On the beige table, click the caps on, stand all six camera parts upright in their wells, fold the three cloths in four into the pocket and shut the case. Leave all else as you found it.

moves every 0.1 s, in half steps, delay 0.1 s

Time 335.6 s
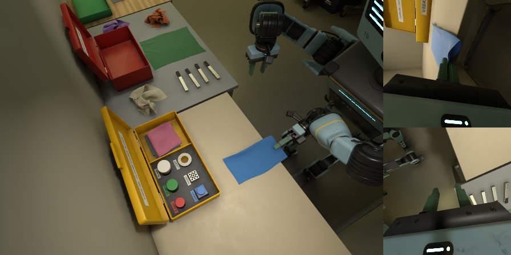C560 R563665408500600500403500476039e577640479 L582709341419540457535592519002e623645298

L488474495507500488500
L486470494508500485500
L484464490509500483500
L483460491509500483500e522466468
L481456491510500484500e522466470
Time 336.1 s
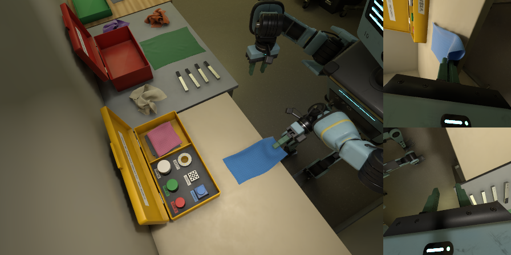C560 R563665408500600500403500476039e577640479 L578701339426554460547584525002e628638290

L480452489510500484500e523470472
L477448486509500487500
L475446487507500488500
L475446487507500488500
L475444487507500488500
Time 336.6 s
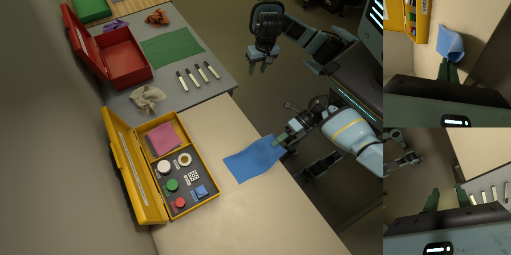C560 R563665408500600500403500476039e577640479 L572687335434566464558575532002e634631284

L475442487507500488500
L477442486507500488500
L478442488509498489500e512478498
L480440489510496491500e509478503
L485440492510494491500e508478506
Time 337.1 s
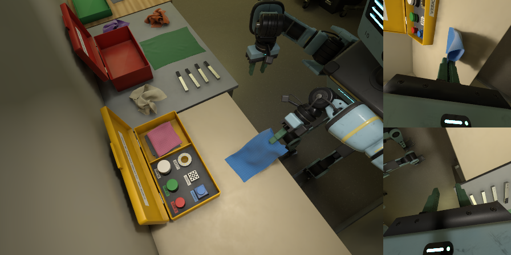C560 R563665408500600500403500476039e577640479 L566671332442576469566565537002e637625282

L488440493510492493500
L490436495511490495500
L493438496513488494500
L495442497513486496500
L495452497514484498500
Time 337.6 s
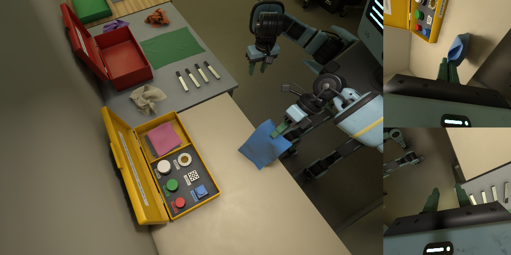C560 R563665408500600500403500476039e577640479 L563654330450582473566556550002e638620286

L497460497515480500500
L498470499515476500500
L498480499515472502500
L498490501516470504500e501492510
L499492498514470506500
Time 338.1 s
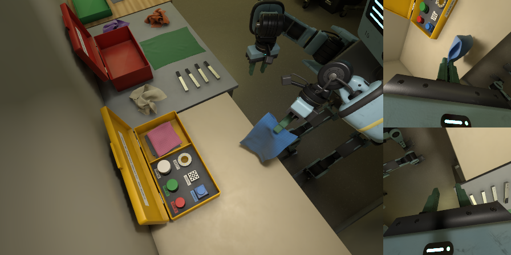C560 R563665408500600500403500476039e577640479 L562645330456586475552547571002e638618289

L502492499514470506500
L500494500516468506500
L500494500516468506500
L500494500516468506500
L500492500516468506500
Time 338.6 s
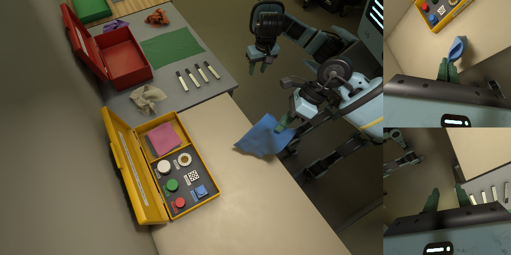C560 R563665408500600500403500476039e577640479 L562644330459588475526537589002e637617291

L500492500516468506500
L500494500516468506500e502494506
L500494500516468506500
L500494500516470506500
L500494500516470506500
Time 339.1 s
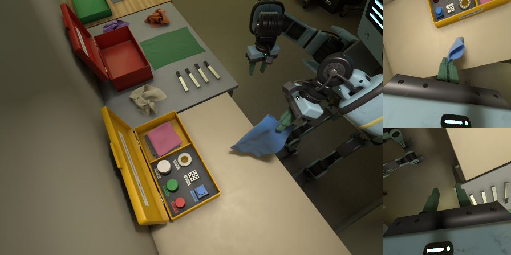C560 R563665408500600500403500476039e577640479 L562642330462589477495523597002e637617292

L500494500516468506500
L501492502516468506500
L501492502516468506500
L500492500516468506500
L498494501515470508500e504494501
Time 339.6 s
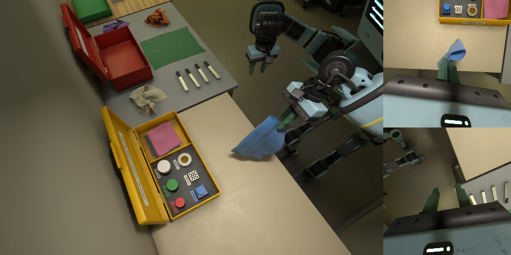C560 R563665408500600500403500476039e577640479 L562640330464591480465507593002e637617293

L498494501515470508500
L500492500516468510500
L502492499516468510500
L502492499514470512500
L501490502514470512500
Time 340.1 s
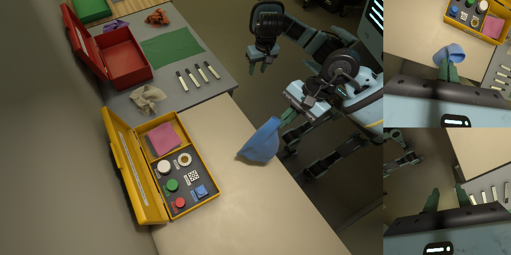C560 R563665408500600500403500476039e577640479 L562638330462590482439490579002e638616292

L501490502514470512500
L500490500514470512500
L500492500514470512500e509490495
L502492499514468512500
L502490499514470512500
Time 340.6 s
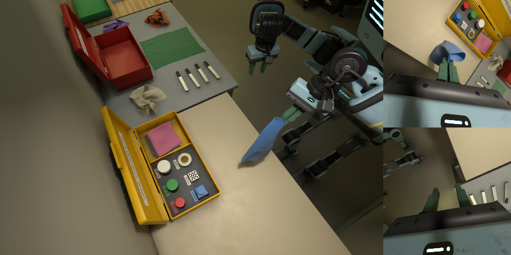C560 R563665408500600500403500476039e577640479 L562635330456588482422473556002e640614291

L500492500514470512500
L500492500514470512500
L500490500514470512500
L502490499514468512500
L502490499514468512500
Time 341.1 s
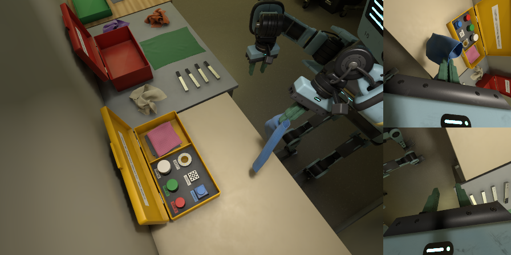C560 R563665408500600500403500476039e577640479 L563633330451585480414457527002e641613290

L502490499514470512500
L502490499514470512500
L502492499512470513500e507488504
L500492500512470513500
L500492500514470512500
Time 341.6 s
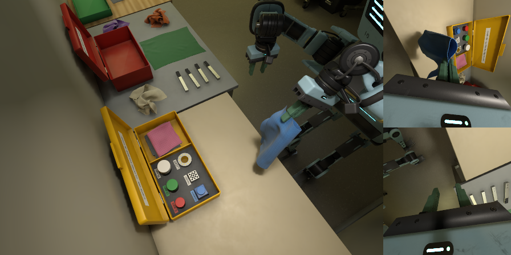C560 R563665408500600500403500476039e577640479 L563630330448582476416445495002e643611291

L502492499514470512500
L502492499514472511500
L502492499511476509500
L502494499509480508500
L502496499506486505500e492508500
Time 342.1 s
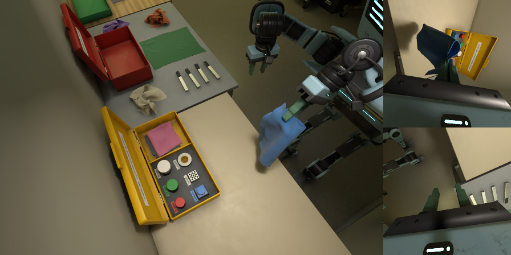C560 R563665408500600500403500476039e577640479 L564628330446580472427439467002e643610292

L500498500503492503500
hold
R500500500
hold
hold
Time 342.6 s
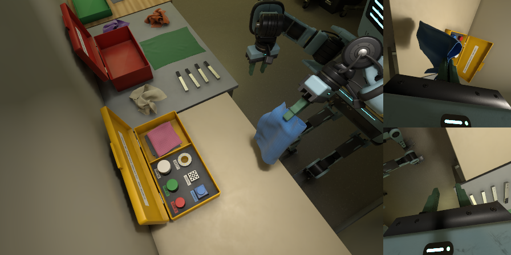C560 R563665408500600500403500476039e577640479 L564628330446579471430439463002e642611292

B501499500
B502496500
B504492500
B507488500
L498500501500498500500 B510483499
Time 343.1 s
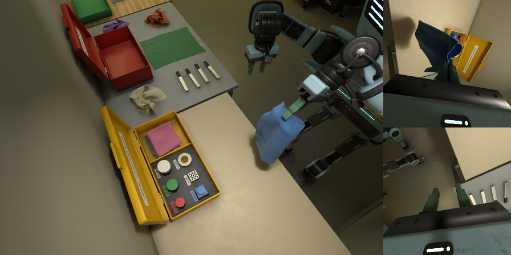C560 R561665410500600500403500476039e574640481 L562628331446579471430439463002e639611293

B512479499
B514476500
B516473500
B517470499
B518467499
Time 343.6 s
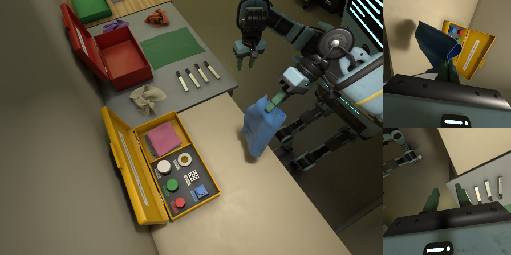C560 R549665418500600500403500477039e561640490 L549628339446579471431439462002e625611302

B520465499
B521464499
B521464499
B521463499
B521463499
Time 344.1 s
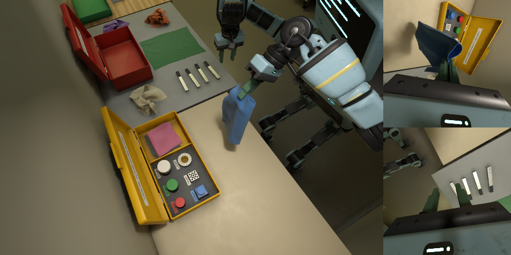C560 R530665431500600500403500477039e542640503 L530628352446579471430439462002e606611315

B520464500
B520465500
B519466499
B518469499
B516472499
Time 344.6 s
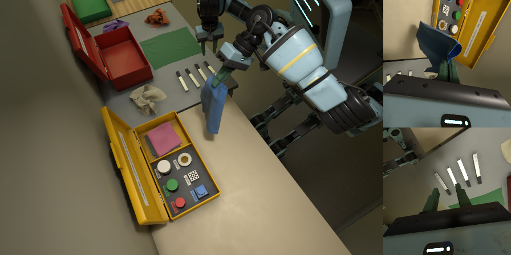C560 R511665443500600500403500477039e524640515 L511628365446579471430439463002e587611327

B515474499
B513478500
B510482500
B508486500
B506490500
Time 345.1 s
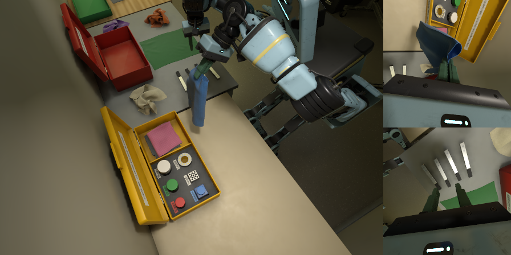C560 R499665451500600500403500477039e513640522 L498628373446579471430439463002e576611334

B503494500
hold
hold
L502500499
hold
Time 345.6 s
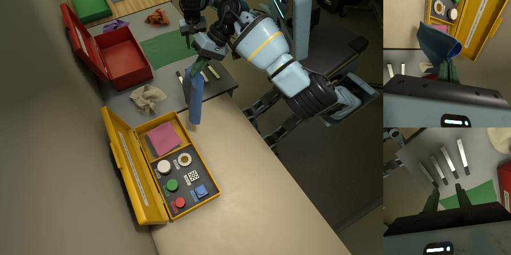C560 R497665453500600500403500477039e512640523 L497628374446579471430439463002e575611335

hold
hold
hold
hold
hold
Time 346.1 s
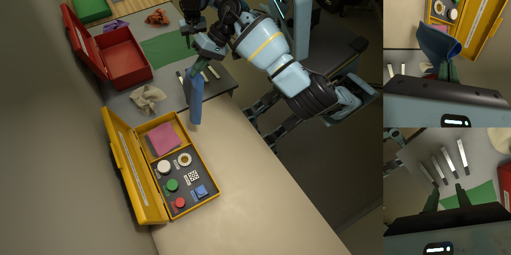C560 R497665453500600500403500477039e512640523 L497628374446579471430439463002e575611335

hold
hold
hold
hold
hold
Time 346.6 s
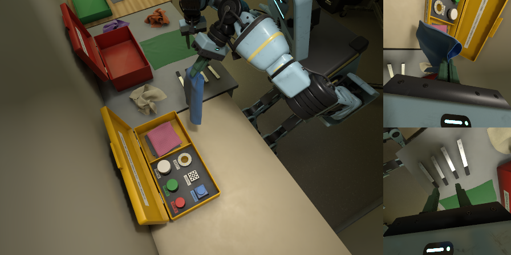C560 R497665453500600500403500477039e512640523 L497628374446579471430439463002e575611335

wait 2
L493500496
L485500492
L475500485
L464500477498502501500
L459500475
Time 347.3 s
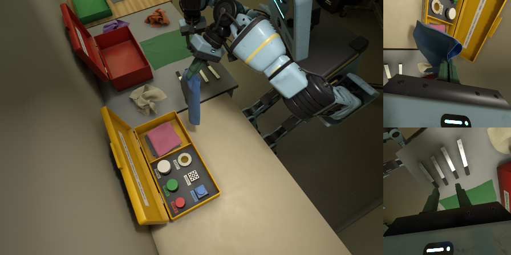C560 R497665453500600500403500477039e512640523 L491628371446579471430439463002e573612336

L456500473498502501500
L460506477
L465512481
L475522485498500501500
L484534490e496510493
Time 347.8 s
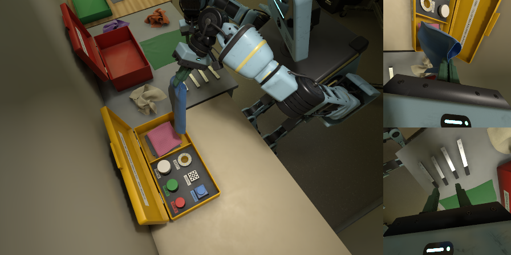C560 R497665453500600500403500477039e512640523 L481631365446579471429439465002e569616339

L490542495500500500500
L494540495
L494540495
L493540496
L488534495
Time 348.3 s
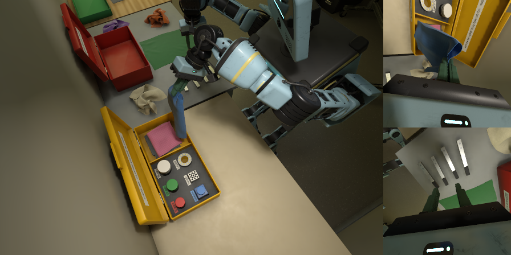C560 R497665453500600500403500477039e512640523 L479642364446579471429438465002e568621335

L486530494
L485522492
L485518492
L483518493
L481518491
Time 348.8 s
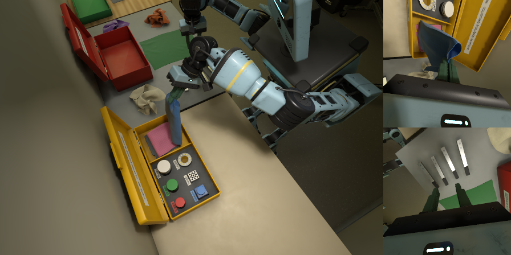C560 R497665453500600500403500477039e512640523 L475648362446579471429439465002e566625335

L481516491
L483518491
L483520491499500502500
L480520489
L480520489499500502500e495508504
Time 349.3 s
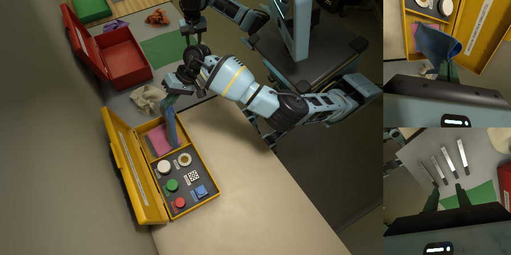C560 R497665453500600500403500477039e512640523 L470653359445578470430438465002e564628336

L480522489499500502500e495508504
L481520491499500502500
L481522491499500502500
L481522491499500504500
L480522489499500504500
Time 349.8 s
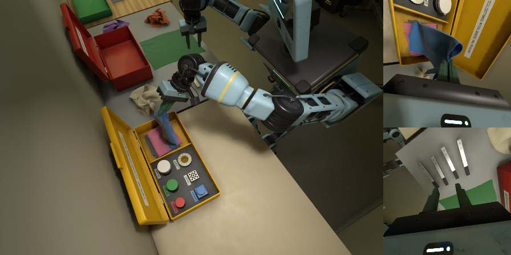C560 R497665453500600500403500477039e512640523 L464659357443577470431436466002e562632336

L480520489499500502500
L481520491499500502500
L480522489497500503500
L480522489497500503500
L481520491499500502500
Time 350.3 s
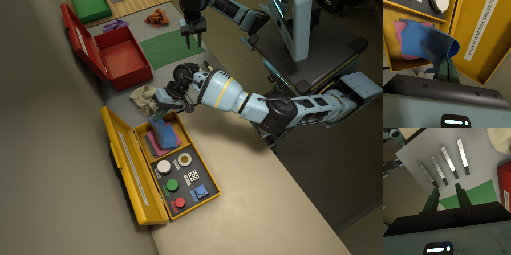C560 R497665453500600500403500477039e512640523 L459665354442575468433434467002e560636338

L481520491499500504500
L480522489
L480522489499500502500
L480522489499500502500
L481520491497500503500
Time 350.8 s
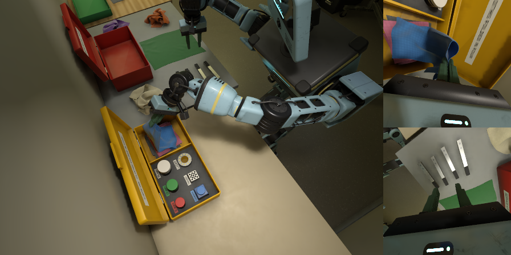C560 R497665453500600500403500477039e512640523 L453671351440573468434432468002e558641340

L481520491
L481522491499500504500
L480522489499500504500
L480520489499500502500
L481520491499500502500
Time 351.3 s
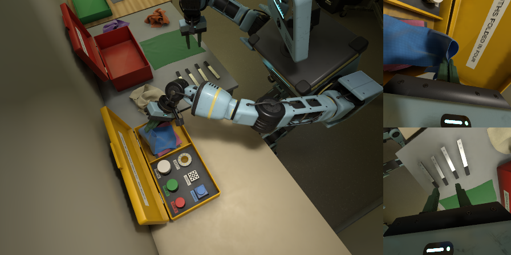C560 R497665453500600500403500477039e512640523 L448677348438571467436430469002e556646344

L483518493
L488514493499500502500
L493508496
L495502497
hold
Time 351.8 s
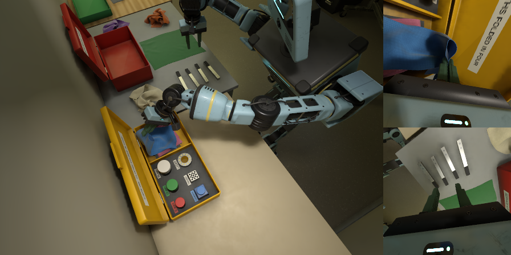C560 R497665453500600500403500477039e512640523 L445680347437570466437428469002e554648347

L500500500
hold
hold
L502500501
L507502504501500498500
L512502507503500495500e504486493
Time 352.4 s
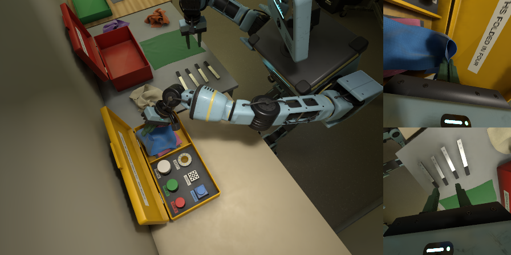C560 R497665453500600500403500477039e512640523 L445681347437570466437429469002e555648346

L518502511503500495500e504488486
L522504512502500493500e504490484
L522508512504500493500e506492484
L523506514506500492500e502496487
L523506514506500492500
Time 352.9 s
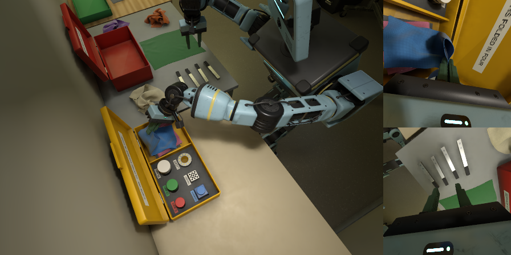C560 R497665453500600500403500477039e512640523 L451682350441575468433433467002e556646342

L522510512506500492500
L522514512505500490500
L521514513505500490500
L520514511505498490500
L520514511505498490500
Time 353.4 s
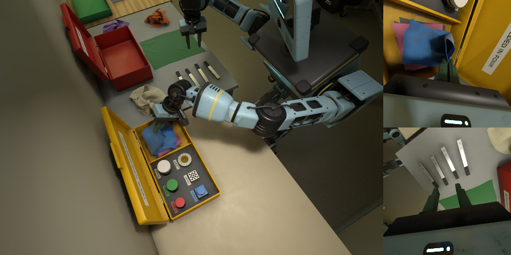C560 R497665453500600500403500477039e512640523 L457685353448581472428441464002e557646340

L517514509505500490500
L512510507504500493500
L508506506503500495500
hold
hold
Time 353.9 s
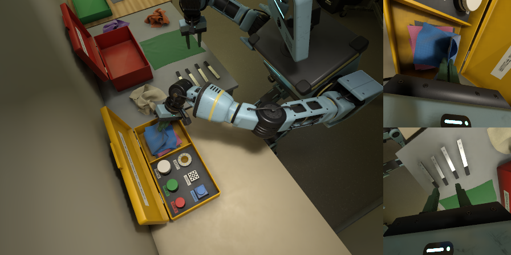C560 R497665453500600500403500477039e512640523 L460687355454585475424447462002e557647339

hold
L502504501
L507506502501500498500
L509512502503500495500
L512516505502500493500
L514518506502500493500
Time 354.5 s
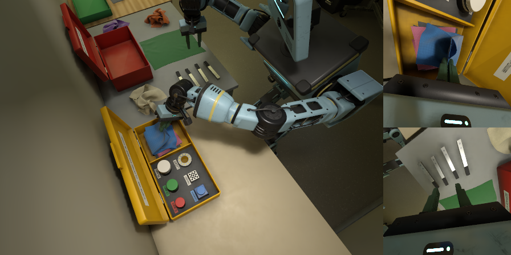C560 R497665453500600500403500477039e512640523 L462689356456586476423450461002e557648339

L516518506505500494500
L516520506504500493500
L514522504504500493500e501504496
L512520505504500493500e501502498
L511518503504500493500
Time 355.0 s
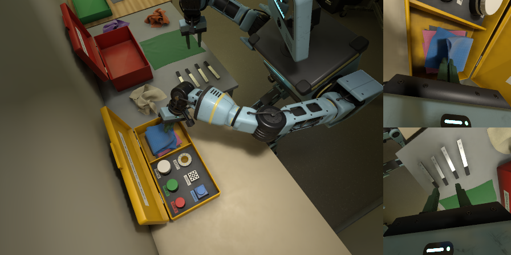C560 R497665453500600500403500477039e512640523 L466695357461590479420456460002e557649337

L509520503504500493500
L507518502503500495500
L505512503503500497500
L504508501
hold
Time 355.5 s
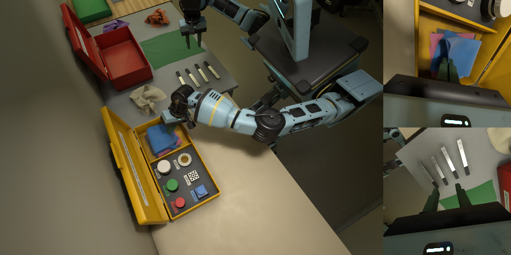C560 R497665453500600500403500477039e512640523 L468699358465592482418461459002e557651336

L500500500499500498500
hold
hold
hold
L500502500
L502502501500500500514
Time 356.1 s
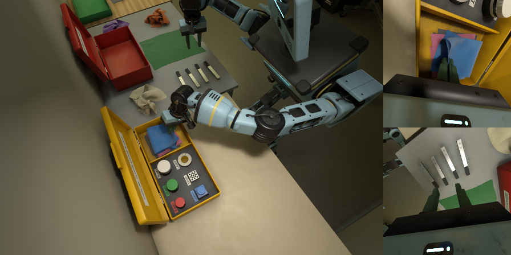C560 R497665453500600500403500477039e512640523 L468699358466592481418461459002e557651337

L504504501502500499504
L504504501501500498496
L504504501503500495500
L503504503503500495504
L502502501503500495500
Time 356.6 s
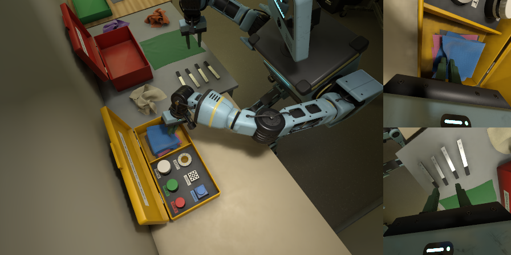C560 R497665453500600500403500477039e512640523 L469700358468593483417464458012e557652337

L502500501504500493500
L504500501504500493500
L505502503504500493500
L505502503504500493500
L507500504506500492505
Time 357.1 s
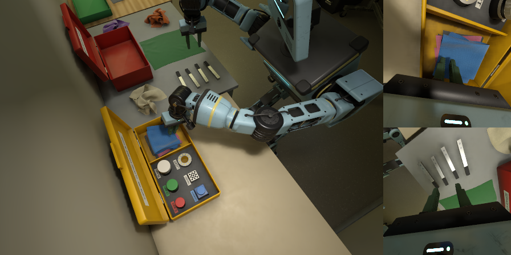C560 R497665453500600500403500477039e512640523 L470700359475596486414471457011e556652339

L512500505505500490500
L514502504505500488500
L512500507507500488500
L512498507507500489500
L512490505504500493500
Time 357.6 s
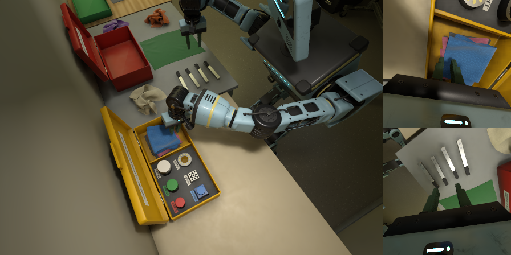C560 R497665453500600500403500477039e512640523 L473700360484598492412482456016e555653342

L509480502503500495503
L506468500
L504460501500500500506
L508452498497504503500
Re499500498 L511448495492506509504e515464473
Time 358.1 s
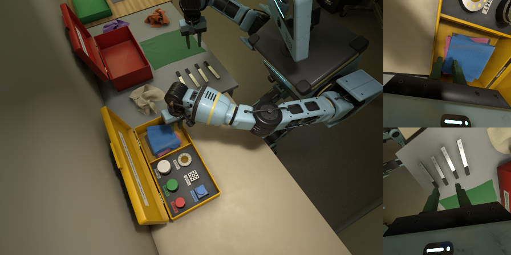C560 R497665453500600500403500477039e512640523 L475693361487599493411485456023e556648341

L514442492489508514500
L516440491488512516500
L516440491488512516500
L517444493488510514500
L513458494491508511500
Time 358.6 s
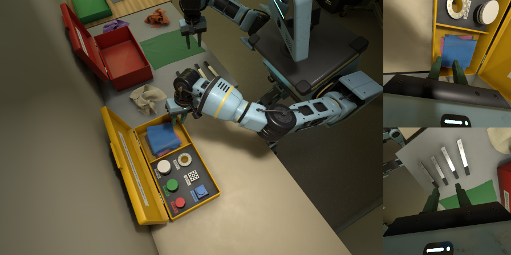C560 R497665453500600500403500477039e512640523 L479677359472595485411469467027e562638331

L507474496494506508505
L503488497
L500496500500500500497
L500500500
hold
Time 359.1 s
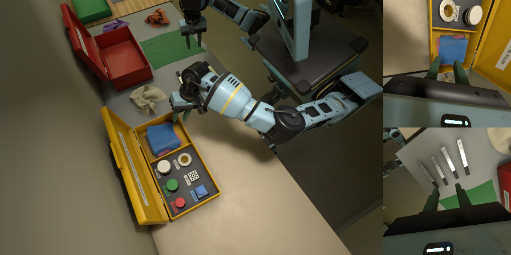C560 R497665453500600500403500477039e512640523 L481671358467593482412463471029e564637329

hold
hold
L497498497498502501507
L496494495494504502514
L495488489490508503500
L493484485489512503506
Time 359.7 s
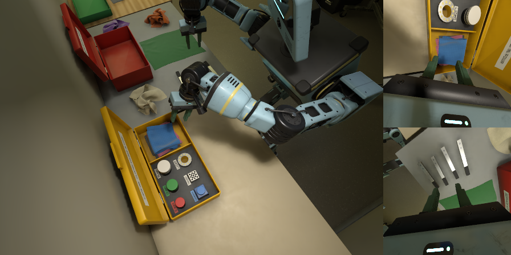C560 R497665453500600500403500477039e512640523 L480671357466592481411462474043e564636329

L490480480485516505500e511484495
L489476476479520506507e509482495
L486472473477520507500e511482495
L486470473478520509507
L486470473478522509500
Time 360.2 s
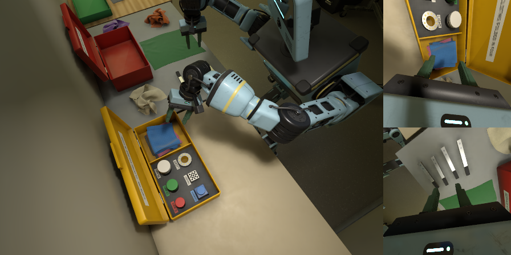C560 R497665453500600500403500477039e512639523 L477664351457586471411454497063e566631327

L485470471477522507506
L486470473477522507500
L486470475477522507507
L486470473478522509500
L486470473478522509506
